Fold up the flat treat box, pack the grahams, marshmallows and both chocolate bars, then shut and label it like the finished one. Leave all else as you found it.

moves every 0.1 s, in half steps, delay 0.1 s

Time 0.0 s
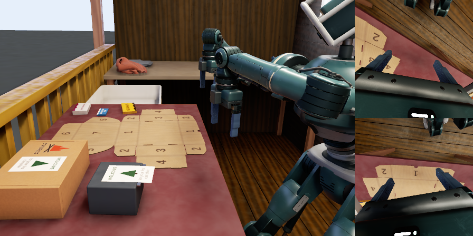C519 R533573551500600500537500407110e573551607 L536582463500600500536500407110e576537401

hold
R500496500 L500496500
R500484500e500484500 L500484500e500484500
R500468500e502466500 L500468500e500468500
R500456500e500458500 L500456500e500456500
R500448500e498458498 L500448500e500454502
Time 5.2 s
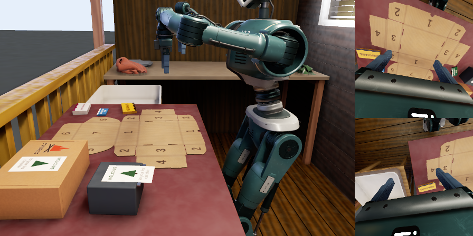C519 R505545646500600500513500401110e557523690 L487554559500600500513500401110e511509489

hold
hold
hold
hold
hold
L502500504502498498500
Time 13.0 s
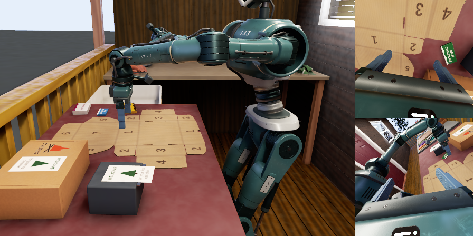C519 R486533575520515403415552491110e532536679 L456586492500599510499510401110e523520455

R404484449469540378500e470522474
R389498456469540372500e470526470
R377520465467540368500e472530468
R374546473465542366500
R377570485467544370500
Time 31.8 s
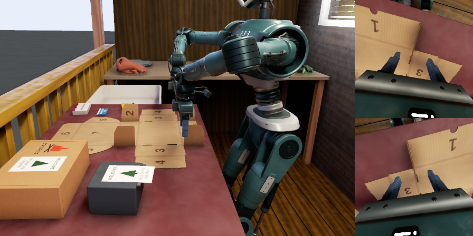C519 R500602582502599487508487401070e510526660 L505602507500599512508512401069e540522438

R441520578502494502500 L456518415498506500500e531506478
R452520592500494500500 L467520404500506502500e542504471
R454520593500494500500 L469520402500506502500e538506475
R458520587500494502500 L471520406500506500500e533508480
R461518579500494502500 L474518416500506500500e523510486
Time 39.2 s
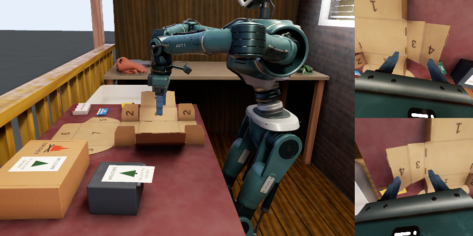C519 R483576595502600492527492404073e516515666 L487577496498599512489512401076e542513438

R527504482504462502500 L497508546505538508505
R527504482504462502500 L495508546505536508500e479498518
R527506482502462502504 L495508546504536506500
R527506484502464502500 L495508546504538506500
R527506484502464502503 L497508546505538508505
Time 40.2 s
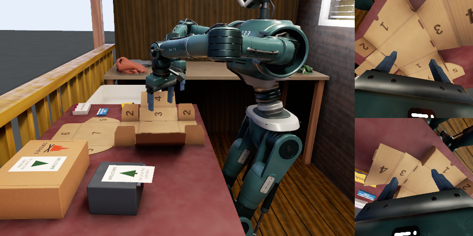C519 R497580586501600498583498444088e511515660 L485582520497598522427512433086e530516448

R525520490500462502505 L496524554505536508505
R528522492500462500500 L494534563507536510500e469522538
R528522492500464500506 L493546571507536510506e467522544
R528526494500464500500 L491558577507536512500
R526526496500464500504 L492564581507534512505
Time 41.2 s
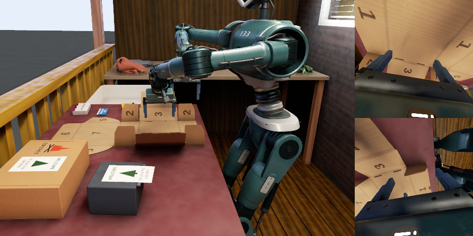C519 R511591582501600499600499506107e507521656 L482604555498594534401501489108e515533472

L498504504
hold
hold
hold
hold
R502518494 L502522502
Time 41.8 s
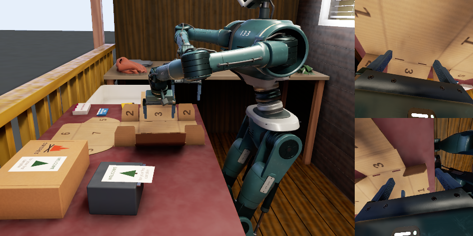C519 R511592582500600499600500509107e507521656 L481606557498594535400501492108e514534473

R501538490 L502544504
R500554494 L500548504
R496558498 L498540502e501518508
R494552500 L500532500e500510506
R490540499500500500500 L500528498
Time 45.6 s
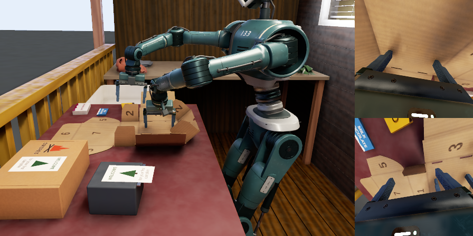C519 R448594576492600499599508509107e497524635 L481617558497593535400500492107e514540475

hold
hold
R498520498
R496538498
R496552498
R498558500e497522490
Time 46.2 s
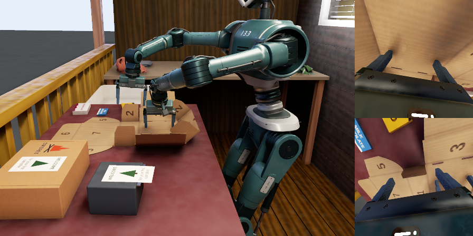C519 R448598576492600499599508509107e497527635 L481617558497593535400500492107e514540475

R502552502
R506540502
R510524501
R516506503
R524482502500500494500
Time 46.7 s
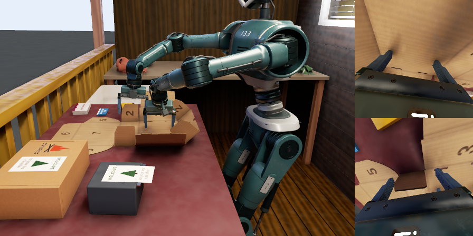C519 R450609576492600499599508509107e497531634 L481617558497593535400500492107e514540475

R532462504501500486500
R546454503501500482500
R554456504503500480500
R552466502502498478500
R546478503502498474497e498488502
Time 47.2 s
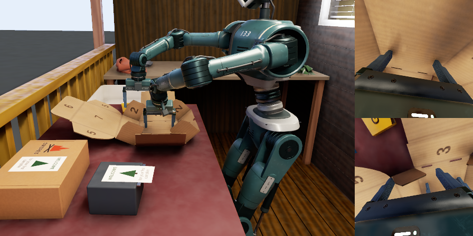C519 R458599577500600499600500508109e498527638 L481617558497593535400500492107e514540475

R542482503502500472500e498492498
R544486503502500472497e500496496 Le500512506
R556492504502500474500
R569498505502498476500
R567506505502498476500
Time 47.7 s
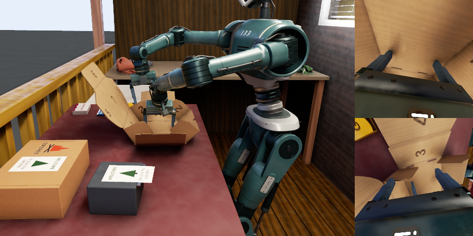C519 R470592577520598500598480508105e499524639 L481617558497593535400500492107e515540475

R554512504502500476500 L502524500
R534512502503500482500 L506504498496500500500
L510478497
L514438497496500500500
L520408493494500500500e499436482
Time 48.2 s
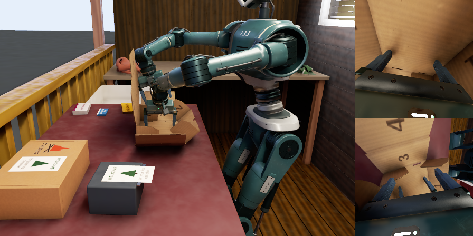C519 R480592578531595502595469508104e499526641 L483615557498594534400500492110e514538475

L543420485484500497500
L569446477476500496500
L590476472468500496500
L598500467466500496500
L586532472470500496500
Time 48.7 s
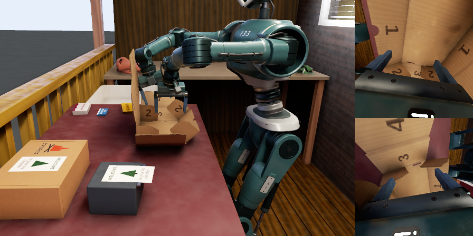C519 R480592578531595502595469508105e499526641 L496598553498598518400500492110e514523473

L565558479478500498500e490508529
Re500500498 L535574489488500499500e490528529
Re498496496 L510578497e493540521
R506508502 L500564500
L498544500
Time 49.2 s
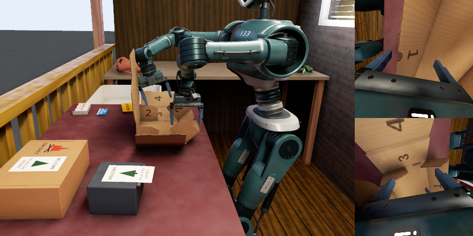C519 R480592578531595502595469508104e499525641 L511612548500600501400500491110e512526479

L498526500
L500518502
L500518500
hold
L502518500500502494500
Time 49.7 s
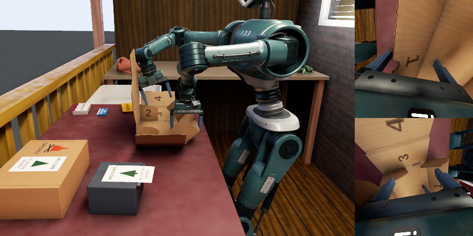C519 R481592578531595502595469508105e499525641 L510617548498600501400498491109e512530480

hold
hold
R506510502 L494518500502502494487
R508510501 L488518499502502494474
R510510501 L482518499
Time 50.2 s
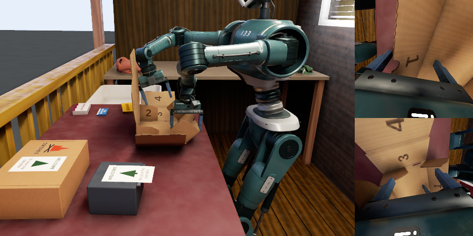C519 R481592578531595502595469508105e499525641 L510617548498600500400498491108e512530481

R512510501 L484518499502502494469
L484518499
L484518499502500494471
L488518501
R506510502500498494497 L492518501
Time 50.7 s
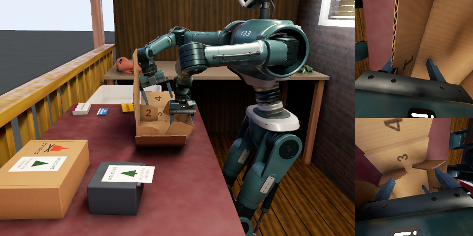C519 R481592578531595502595469508105e500525641 L505617548497600500400497491064e512530480

R506514502498500504500 L498518500
R506520502499500514495
R506524502500500522500
R502526500500500524490
R498524498499500518500
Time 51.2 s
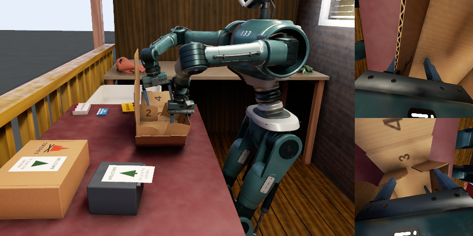C519 R482594578518598501598482508099e501524645 L504617547497600500400497491055e512530480

R498524496499498512488 L500516502
R494528496499500510500 L500506502
R494528496499500512491 L500488502502502494500
R494528498499500516500 L500456500
R496526498499500518500 L500422500e505450486
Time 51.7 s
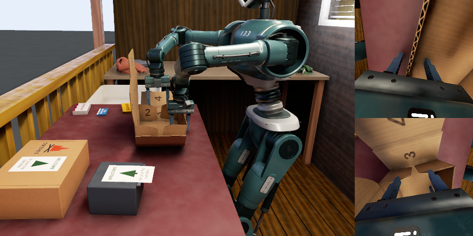C519 R480596577503600499600497509069e502524646 L504617548499600500400499492055e512530480

R500528500 L500402500e505436488
R504528502 L498398496500498498497
R506528504500502500500 L497414480502488498497
L491436461504478496500
L488464445504468496500
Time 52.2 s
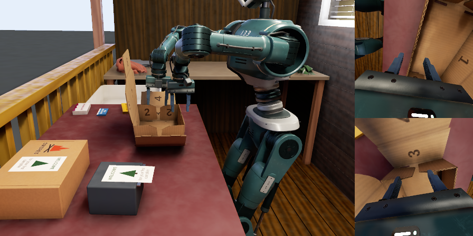C519 R478596576494600498599506509069e502523647 L504593546500600501401500488052e514516474

R506526502 L488486439504464494496
L486496437506462494500
L485496435506462496497e538496439
L485496435506462496500
L486496437506464496500
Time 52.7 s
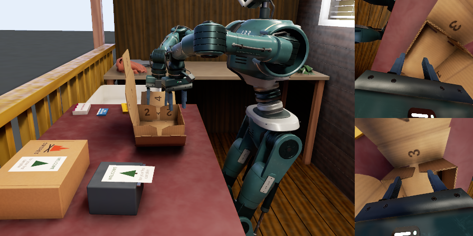C519 R478596576494600498599506508069e502523647 L501587530503600507410506457045e523514458

L486496437506464494500
L486496437506462494495
L486496437504462496500
L485496435504462496497
L483496435506464494500e544500463
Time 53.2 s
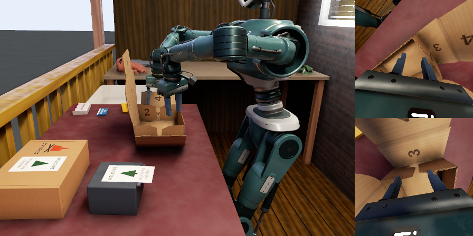C519 R478596576494600498599506508069e502523647 L497586512504599513430512429040e534515444

L484496437506464494500
L486496437506462496500
L485496435504462496495
L486496437504464496500
L484496437506464496497
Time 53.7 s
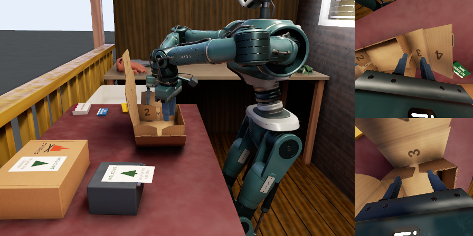C519 R478596576494600498599506508069e502523647 L494585495503598519459519411032e546517434

L484496437506462494500
L483496435506462494497
L483498435506462496500e531500486
L485502433506464496494
L489518431510474497500
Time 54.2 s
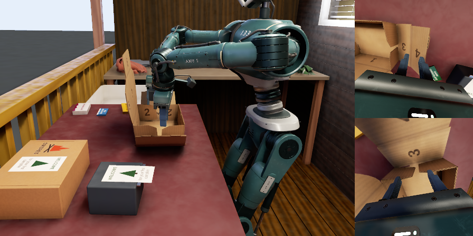C519 R478596576494600498599506508069e502523647 L490584478500597525493525403026e555518429

L493536434514484499500
L497536452512492499500
L498524472508496499500
L499512488
L500504496502500500497
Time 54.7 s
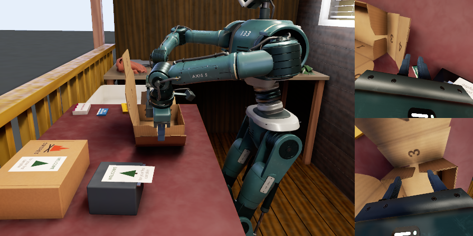C519 R478596576494600498599506508069e502523647 L489590463497594534508534406020e561522427

L498502500
hold
hold
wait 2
L498500502
hold
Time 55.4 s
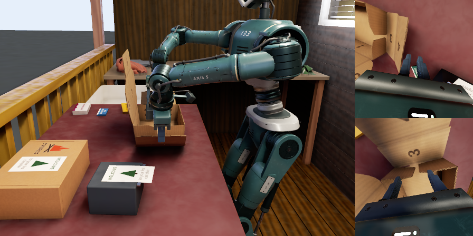C519 R478596576494600498599506508069e502523647 L489591463497594535508535407017e561523427

L498502502
hold
hold
hold
L498536500
R506528506 L498570504500500500514
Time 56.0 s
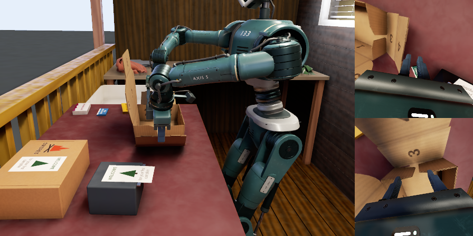C519 R478596576494600498599506508069e502523647 L489591463497594535508535407017e561523427

L498578522e476518508
L495560542500500500525e475508510
L494516553
L496476550498500500520
L495456546494500500500
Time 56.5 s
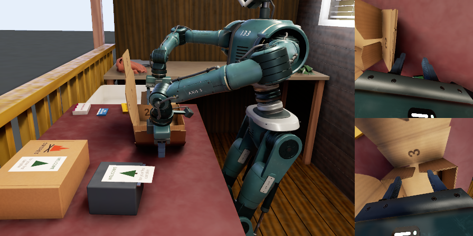C519 R478596576494600498599506508068e502523647 L488604472497594535508535407048e556526429

L497456542488500499517
L495458542482500497500
L493460549478500498500
L494464557476500498500
L495468567474500496500e439460542
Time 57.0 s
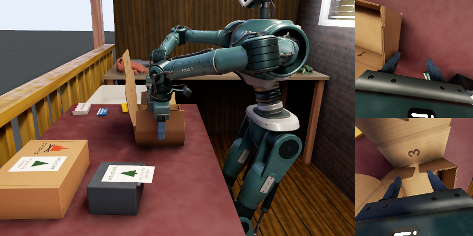C519 R478596576494600498599506508068e502523647 L487592484498598521508521402069e550520432

L493476573476500496500
L491486575480500497513
L493500567486500499500
L494510559490500499500
L494518553
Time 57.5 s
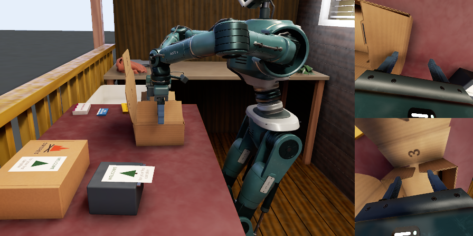C519 R478596576494600498599506508069e502523647 L486588502500600501509502400081e534512445

L494524551
L495534542
L496542534502500500485e476514528
L496554528
R505528508502498496492 L496562524500500500478
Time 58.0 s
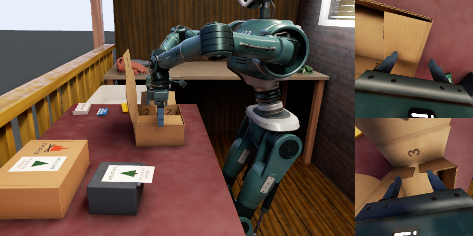C519 R478596575494600498599506508068e502523647 L485596513500600501508501400077e525515454

R507530508504498494500 L497566512
R508532505503500490500 L498566500500500498485
R508528503 L500560494
L500552494504500500479
L499534490
